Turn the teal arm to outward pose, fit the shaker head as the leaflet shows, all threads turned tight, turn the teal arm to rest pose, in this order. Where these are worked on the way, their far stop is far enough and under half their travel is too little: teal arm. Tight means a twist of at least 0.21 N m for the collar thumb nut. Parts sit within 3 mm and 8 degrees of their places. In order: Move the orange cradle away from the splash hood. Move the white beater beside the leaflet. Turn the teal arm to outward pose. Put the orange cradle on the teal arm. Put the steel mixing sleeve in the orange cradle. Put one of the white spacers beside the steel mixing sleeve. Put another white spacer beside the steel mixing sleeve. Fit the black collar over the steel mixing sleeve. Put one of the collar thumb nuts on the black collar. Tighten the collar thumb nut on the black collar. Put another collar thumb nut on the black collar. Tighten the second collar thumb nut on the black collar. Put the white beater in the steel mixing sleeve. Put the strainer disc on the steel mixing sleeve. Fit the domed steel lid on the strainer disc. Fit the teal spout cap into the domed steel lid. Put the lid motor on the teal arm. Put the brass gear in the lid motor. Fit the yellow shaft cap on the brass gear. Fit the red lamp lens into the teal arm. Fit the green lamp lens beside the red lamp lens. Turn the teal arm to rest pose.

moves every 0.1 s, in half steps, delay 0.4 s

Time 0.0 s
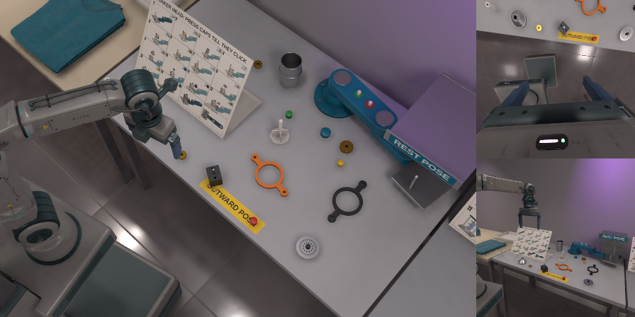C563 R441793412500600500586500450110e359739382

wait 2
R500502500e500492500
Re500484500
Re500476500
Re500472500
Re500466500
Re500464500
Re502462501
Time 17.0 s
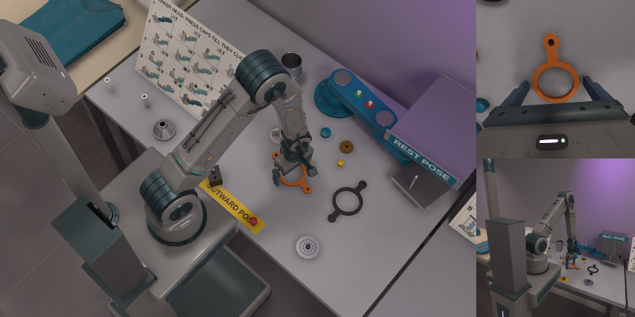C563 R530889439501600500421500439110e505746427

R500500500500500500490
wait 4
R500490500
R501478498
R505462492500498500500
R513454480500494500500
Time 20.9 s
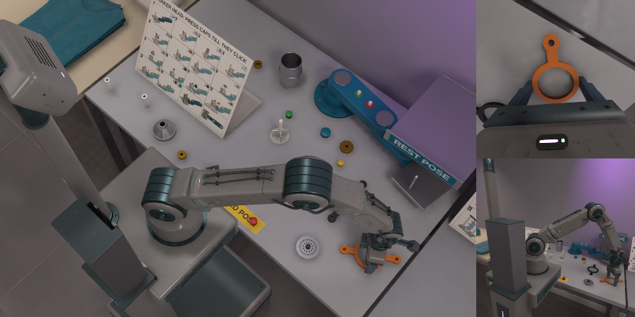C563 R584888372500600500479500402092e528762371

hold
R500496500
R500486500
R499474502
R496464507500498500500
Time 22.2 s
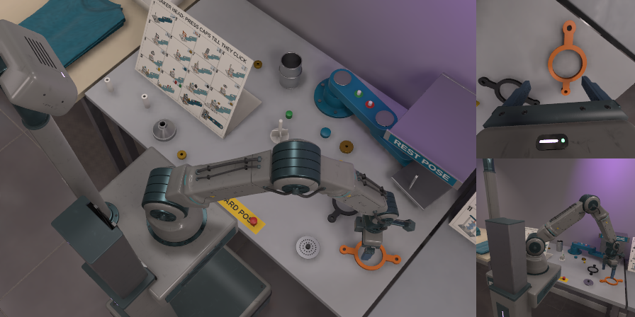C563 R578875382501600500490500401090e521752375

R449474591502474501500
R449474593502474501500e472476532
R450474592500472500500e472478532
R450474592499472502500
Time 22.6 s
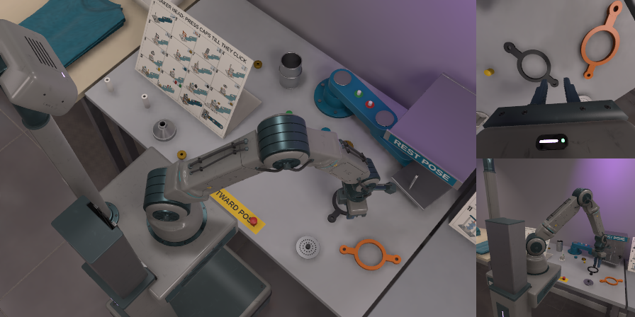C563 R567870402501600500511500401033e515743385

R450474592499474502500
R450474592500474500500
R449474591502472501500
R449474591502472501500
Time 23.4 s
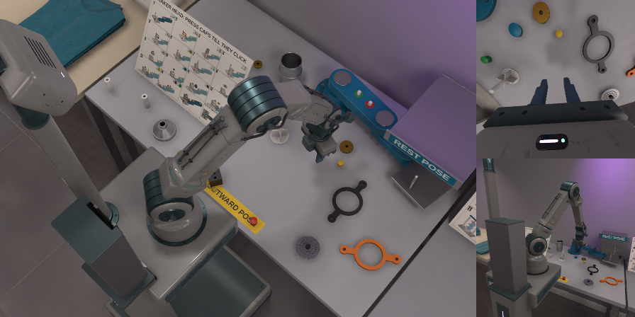C563 R544858441500600500549500413033e502734401

R460486577500478500500
R466506559502482501500
R477522540502488501500e516518523
R490528520500494500500
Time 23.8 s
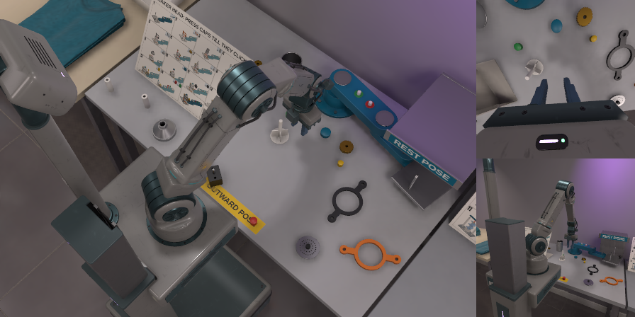C563 R533853460501600500566499425033e497732409

R497524508500498500500
hold
hold
hold
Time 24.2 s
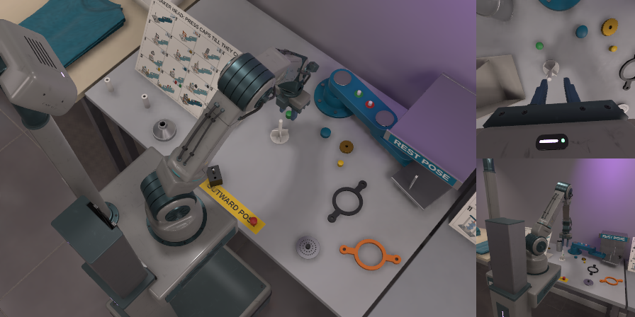C563 R526854472500600500574500433033e497734415

hold
hold
R487512499
R475526498
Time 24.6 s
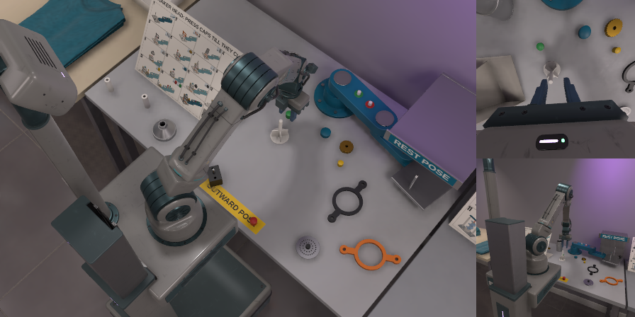C563 R526857472500600500574500433033e498736417

R477542499
R486550500
R493544500
R498530499
R500514500
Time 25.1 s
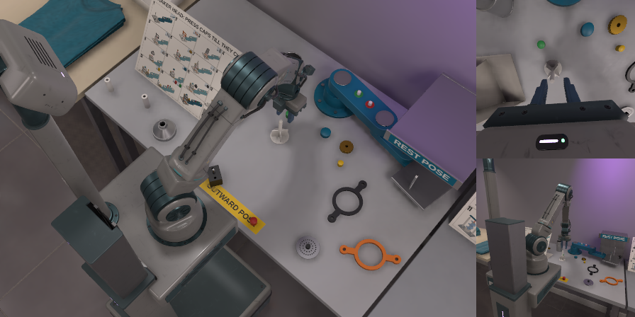C563 R524859472500600500574500433033e498736418

hold
hold
R500498500500500500468
hold
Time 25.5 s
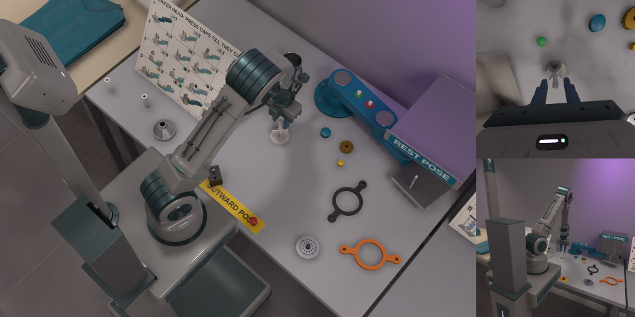C563 R522868472500600500574500433033e501740423

R500500500
hold
hold
hold
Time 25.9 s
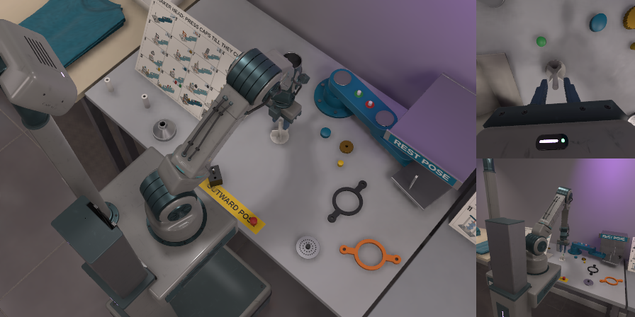C563 R522869472500600500574500433025e501740423

R500490500
R498478499
R491462503
R478454512
R456464524
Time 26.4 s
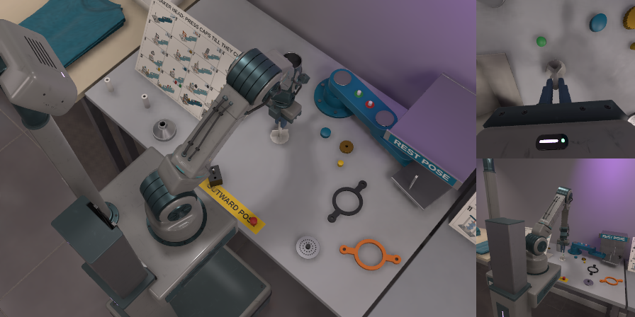C563 R522869472500600500574500433011e501740423

R439484532
R443512530
R461534520
R482538510
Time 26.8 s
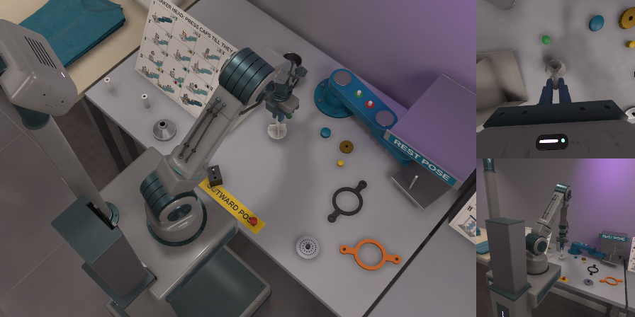C563 R518861473500600500574500433011e497736420

R493530503
R497522501
R500518500
hold
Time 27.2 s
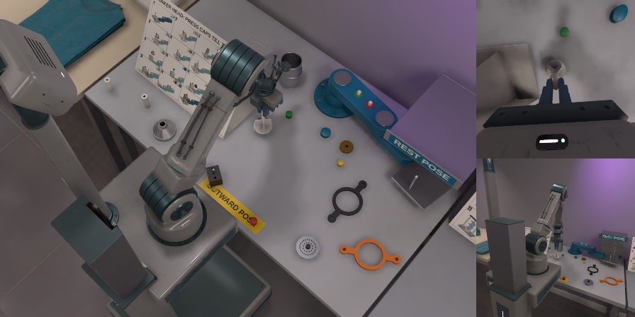C563 R508864479500600500574500433011e492736426

R501502498
hold
hold
R500502500500500500510
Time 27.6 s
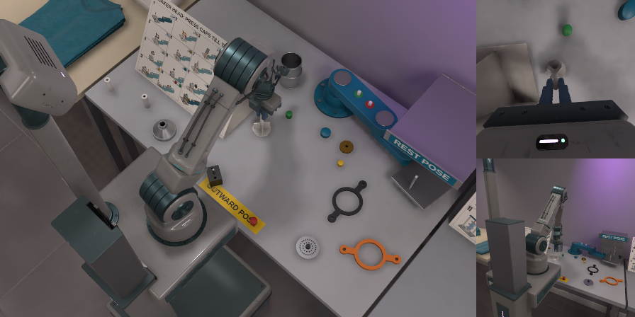C563 R507869479500600500574500433011e494739429

R500502500500500500509
hold
hold
R500492500
R500476500
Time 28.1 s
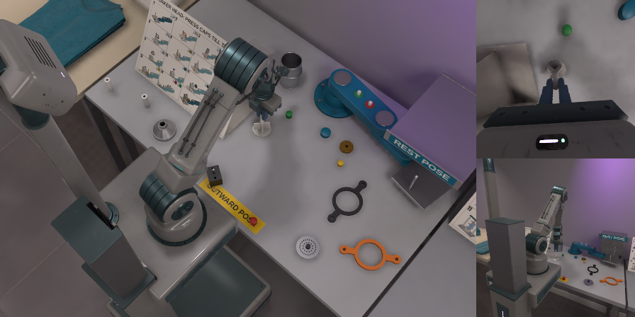C563 R507869479500600500574500433011e494739429

R500466500
R500466500
R509464501500496500500
R523456501500488500500e505488467
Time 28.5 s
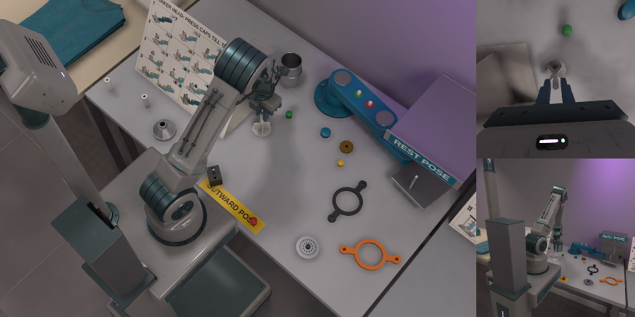C563 R507868479500600500574500433020e494739429

R543456499500480500540
R563470498499472502540
R573484502499466502540
R577490502500464500540
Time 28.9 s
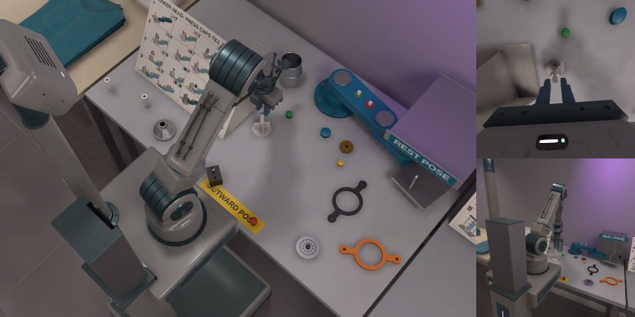C563 R509860479500600500576500435020e491735425

R578490501500462500540
R578488501500462500519
R577490502500464500500
R577490499500464500500
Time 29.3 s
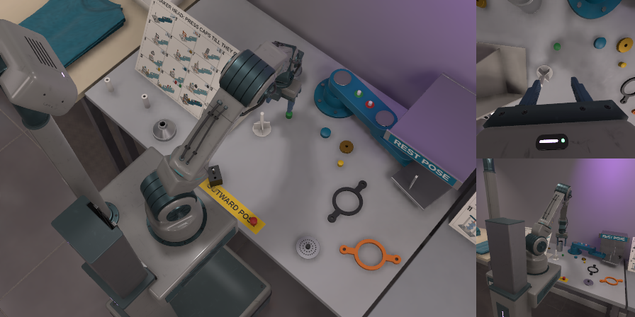C563 R522854479500600500588500453076e497736419

R577488499500464500500
R578488501500464500500
R577490502501464498500
R577490502501464498500
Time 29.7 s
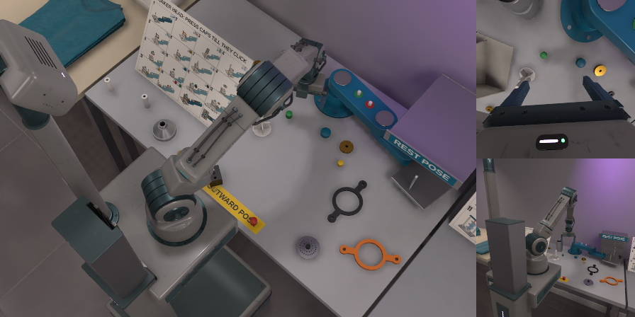C563 R539851480500600500598500479110e506741416

R575490501500464500500
R577490502500464500500
R577490502500464500500
R577488502500464500500
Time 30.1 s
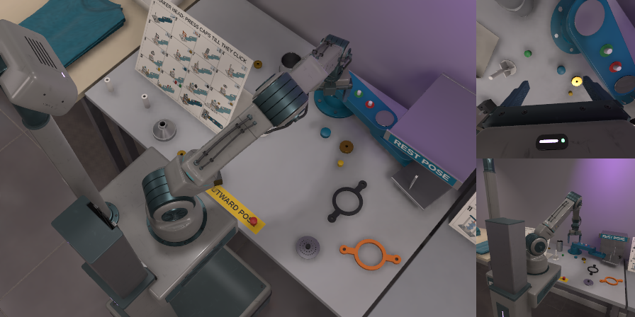C563 R556849480500600500600500506110e514749414

R577488502501464498500
R577490502501464498500
R568500501500466500500
R554520501500474500500
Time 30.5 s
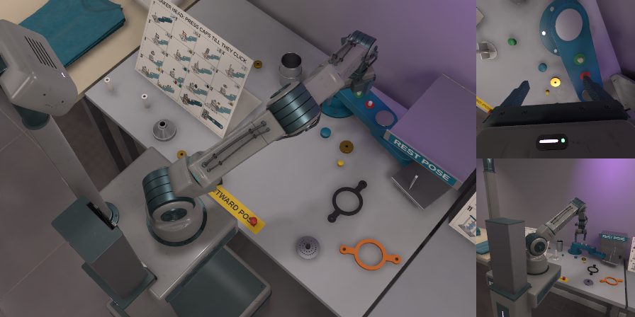C563 R570847481500600500595500530110e522758414

R537530502501482498500
R519530500
R504520500
R500510500498500499500
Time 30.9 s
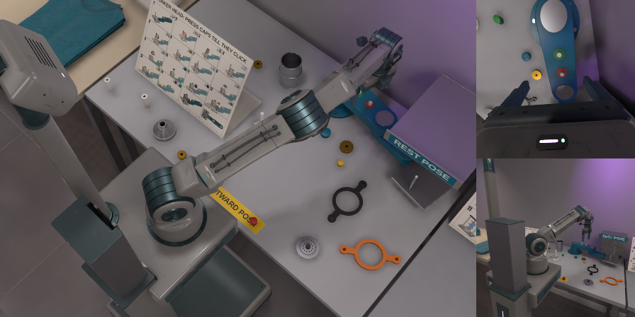C563 R588846482499600500583501556110e528770418

hold
hold
hold
hold
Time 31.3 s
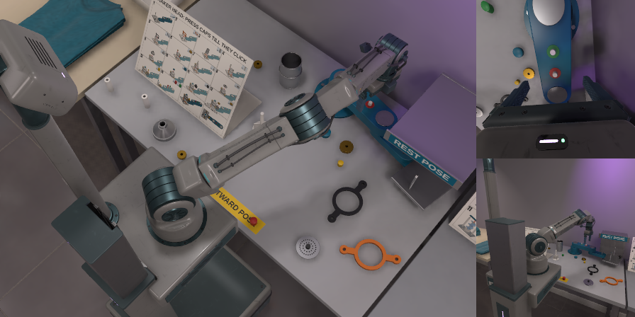C563 R592851482500600501580500560110e530777420

R499518502
R499536502
R499554502e510526495
R499558502
R500550500
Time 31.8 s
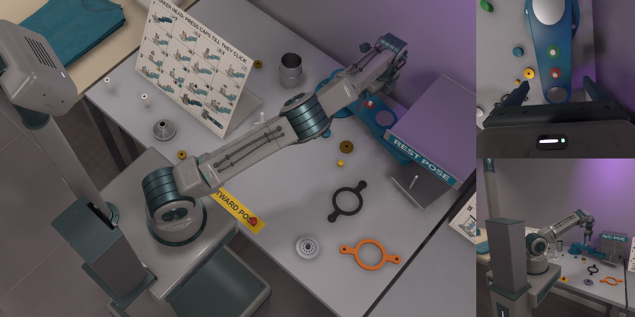C563 R592851482500600500580500560110e530777421

R499534502
R497516501
hold
hold
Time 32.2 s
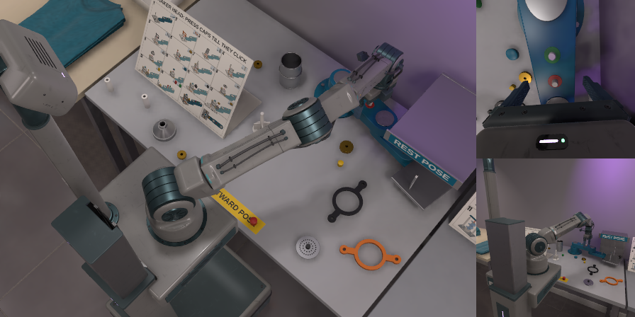C563 R592863482500600500580500560110e532782420

R500500500500500500460
R500500500500500500460
R500500500500500500460
R500500500500500500460
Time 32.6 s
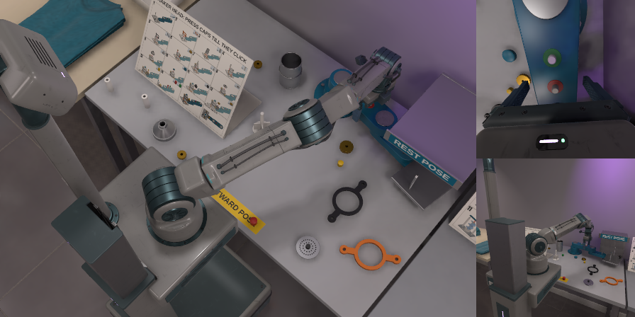C563 R591866482500600500580500560110e533784421

R500500500500500500490
R500500500500500500490
R500500500500500500490
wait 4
R491500492500510500500
R481500485500522500500
R466498478500536500500
R459498476500542500500
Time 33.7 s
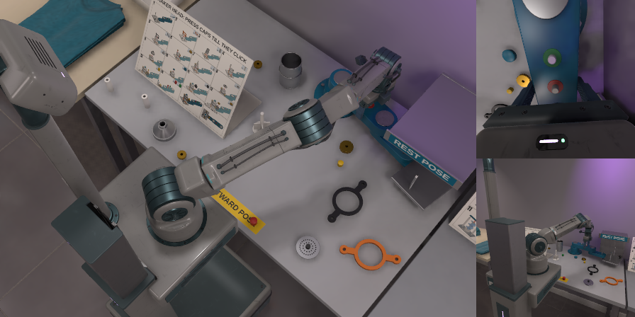C563 R591866482500600500580500560080e533784421

R455498478499542502500
R455498481499540502500
R453498484499540502500
R452498486499540502500
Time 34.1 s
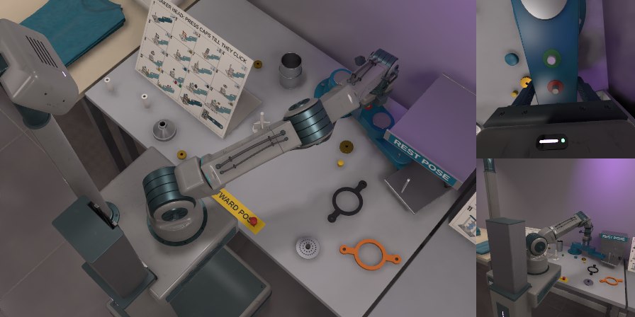C563 R588866480501600500586499551080e532779418

R452498490499538502500
R452498493499538502500
R453498496499538502500
R451498499499540502500
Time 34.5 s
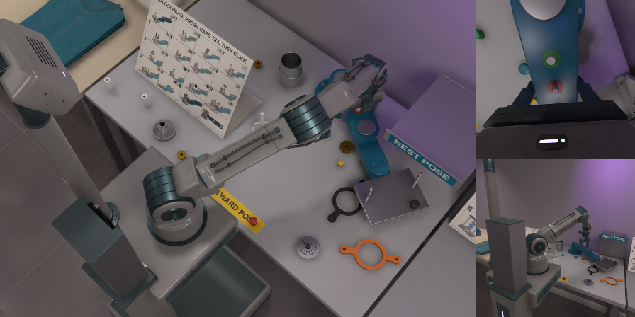C563 R580866477501600500597499524081e529770415

R450498504499540502500
R451498506499540502500
R451498509499540502500e482478510
R452498512500540500500e481480511
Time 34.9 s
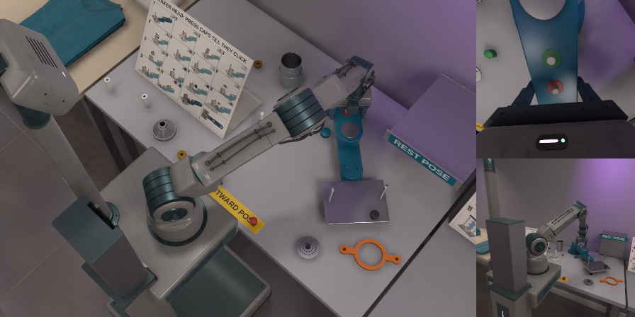C563 R571866476501600500600499497081e525763415

R454498516500538500500e476480518
R455498518499538502500
R457496522499538502500
R462496523500534500500
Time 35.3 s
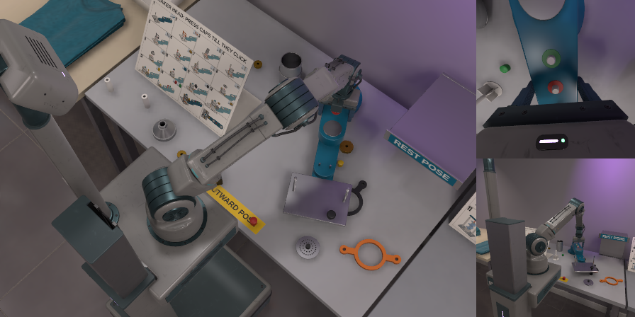C563 R563866477501600500595499470081e521758417

R468496520500528500500
R474496519500522500500
R478496516500518500500
R481496514500516500500
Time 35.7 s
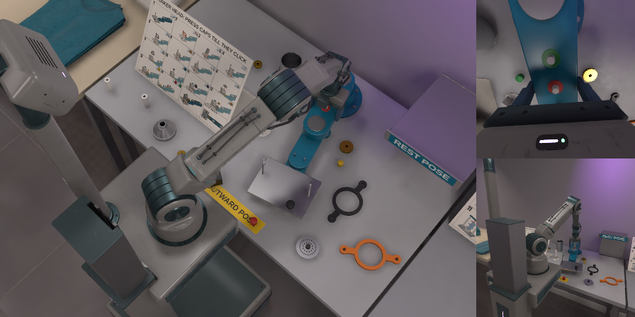C563 R555866480500600500584500445081e516755422

R488496507500506500500
R497496501500498500500
hold
R498498499500496500500
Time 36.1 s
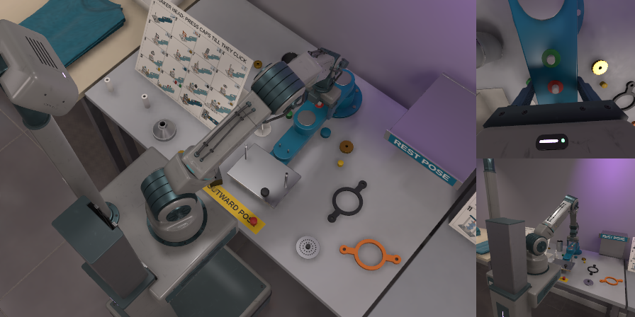C563 R551866483501600500575500433081e513753425

hold
hold
R497498501499498502524
hold
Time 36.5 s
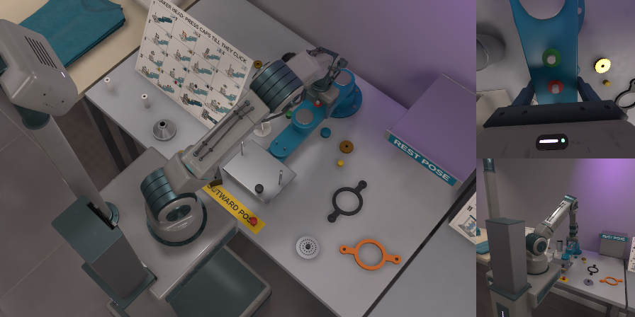C563 R550866484500600500572500431081e513753425

hold
hold
R503496499
R501482498
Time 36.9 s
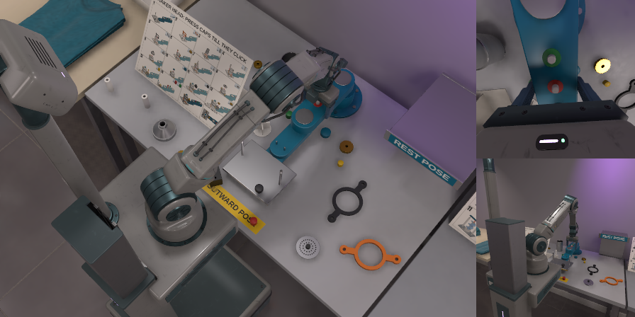C563 R549866484500600500573500431092e513753425

R500468500
R499462502
R499462502
R500452500
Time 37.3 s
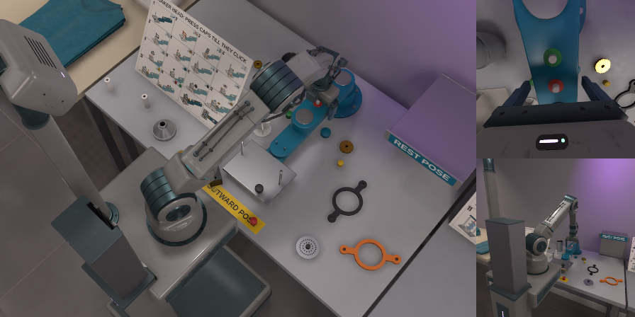C563 R550865484500600500573500432105e513753425

R500442500
R500454500
R500476500
R501504498
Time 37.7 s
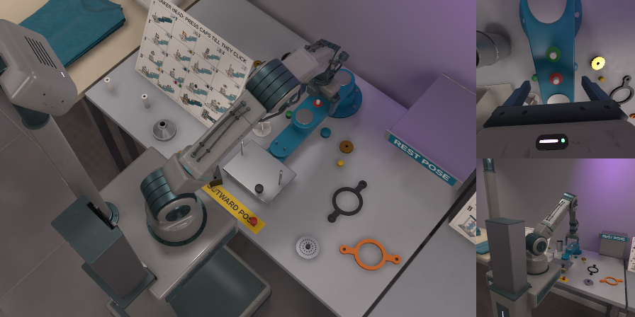C563 R549857484500600500573500432105e511749423

R501518498
R500516500
hold
hold
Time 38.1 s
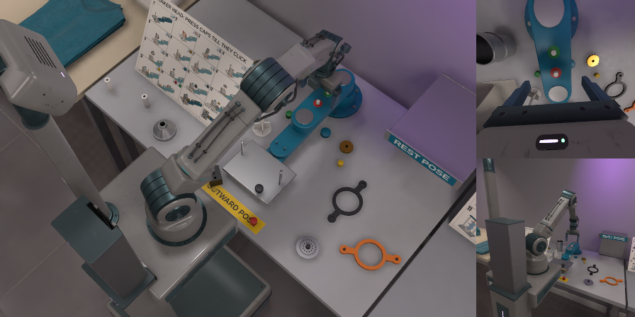C563 R549849484500600500573500432105e508745421

hold
B496500500
B485500500
B473500501
B470500501
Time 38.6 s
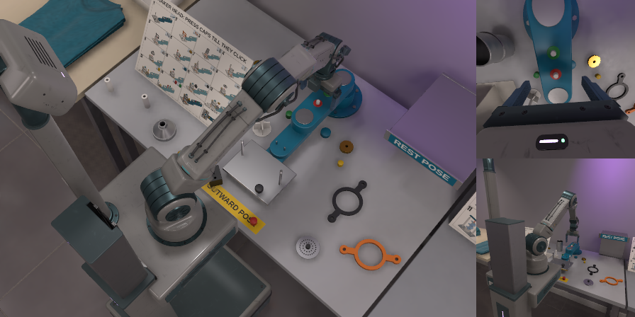C563 R549852484500600500573500432105e509747422

B480500500
hold
hold
hold
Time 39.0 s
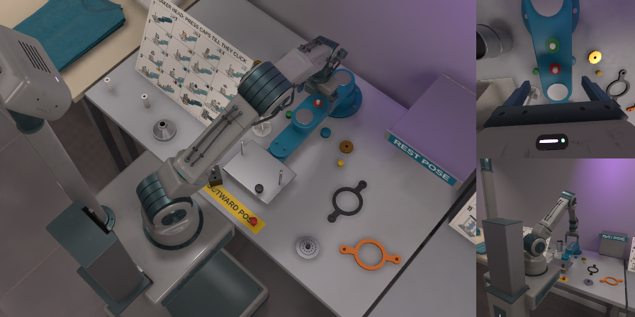C563 R546852480499600500573500432105e505747418

hold
hold
hold
hold
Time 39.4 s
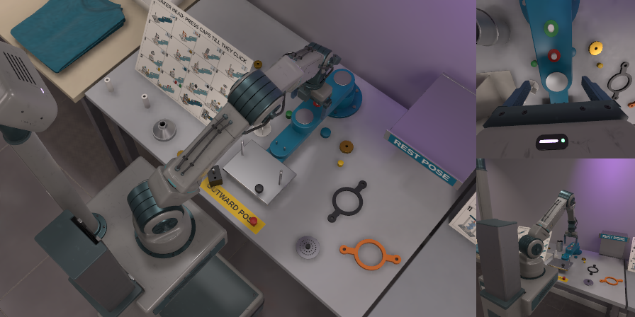C563 R542852476500600500573500432105e501747414

R500496500
R502484497500498500500
R504470491500496500500
R510472470500488500500
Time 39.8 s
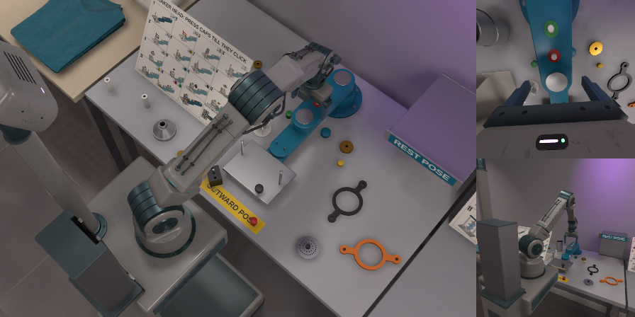C563 R542852476500600500573500432105e501747414

R516482449500478500506
R522500429500470500500
R527514418500464500500
R528522416500462500500
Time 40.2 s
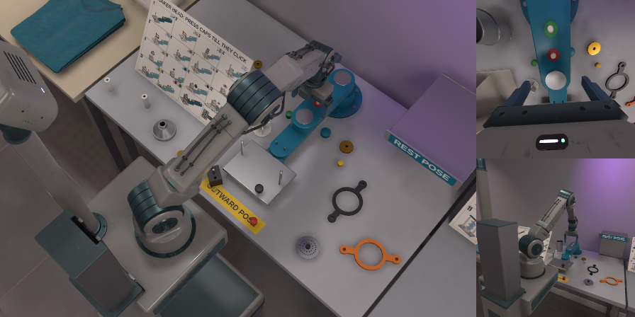C563 R542850476500600500574500433105e501745413

R529522414499464502500
R528522413499464502500
R528522413500464500500
R529522414500462500500
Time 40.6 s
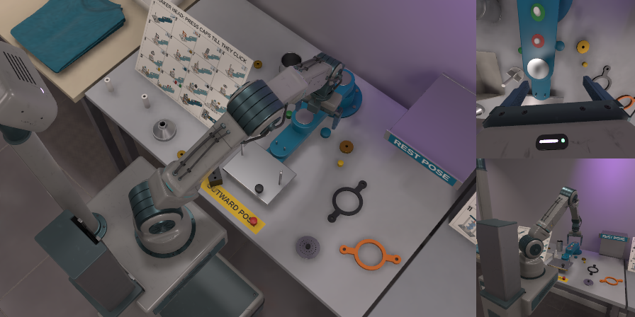C563 R547848462500600500587500450110e502742403

R528522413500462500500e519510438
R529522414500464500500
R529520414500464500500
R528520416500462500500
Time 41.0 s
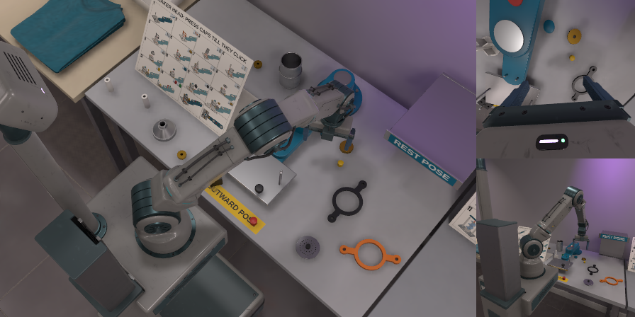C563 R554853443500600500597500476110e505742392

R527522415500462500500
R528522413500464500500
R529522414500464500500
R529522414500464500500
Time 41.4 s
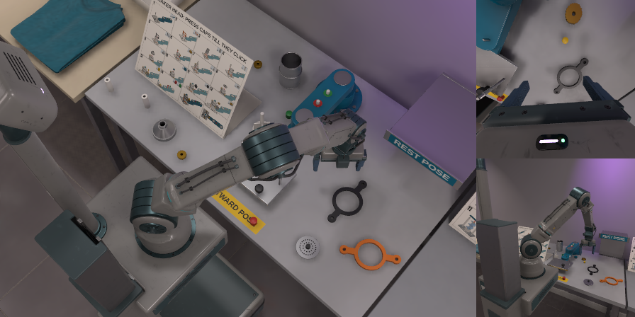C563 R561857425500600500600500504110e509744379

R528522413500464500500
R527520415500462500500
R528522416500462500500
R529522414500464500500e505538437
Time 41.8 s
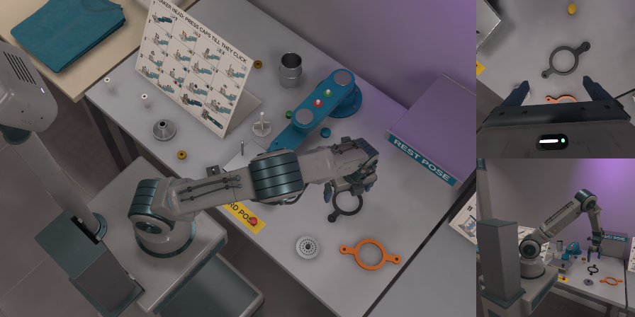C563 R567862406500600500595500531110e511748366

R527524418500464500500
R521534430500470500500
R516544453500480500500
R511542476500488500500
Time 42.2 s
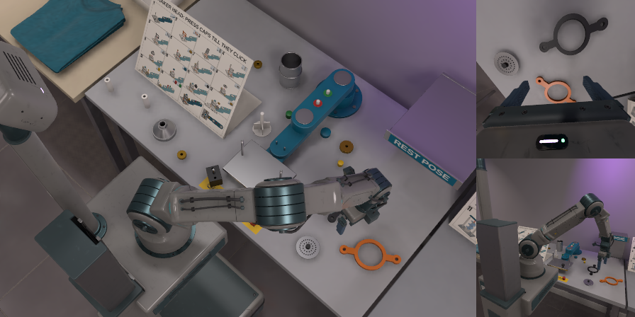C563 R574867388500600500583500556110e513754354

R504532491
R499516497
hold
hold
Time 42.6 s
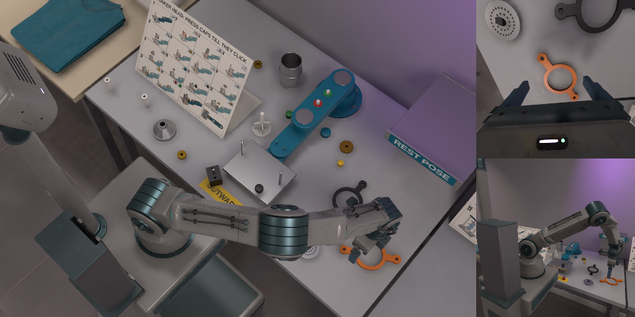C563 R578873374500600500569500572110e515763344

hold
hold
R512510500
R523520501
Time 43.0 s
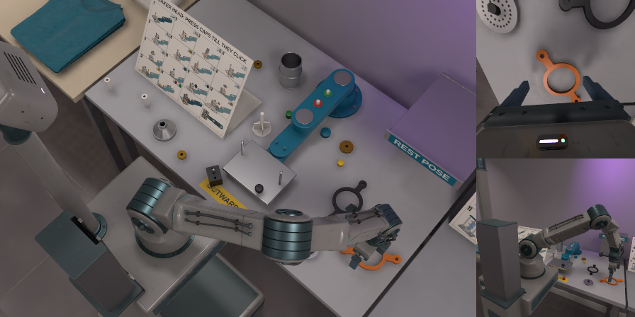C563 R579878372499600500567500574110e516766343

R525534502
R518542502
R509536501499500497500
R503524499
R500512500
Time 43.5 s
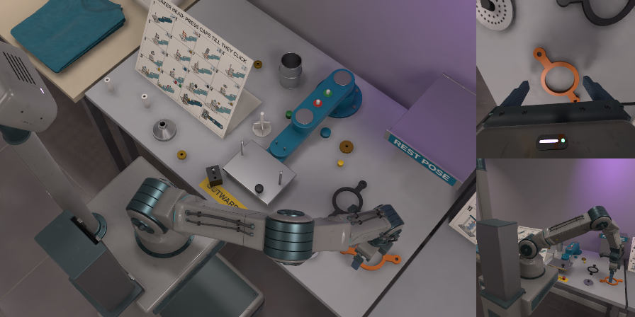C563 R581880372500600500567500574110e518768344

R500504500500500500500
hold
R500500500500500500460
R500500500500500500460
